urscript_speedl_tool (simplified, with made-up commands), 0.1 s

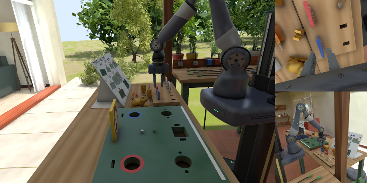R 106 287 882, 1 100 0, 100 -1 0, 28. Base. Camera 393, -2 34 94, 100 5 0

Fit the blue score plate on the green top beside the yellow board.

speedl(in_tool([0.000, -0.002, 0.021, 0.00, 0.00, 0.00]), a=5)
rq_move(189)
set_base([0.000, 0.000, 0.00])
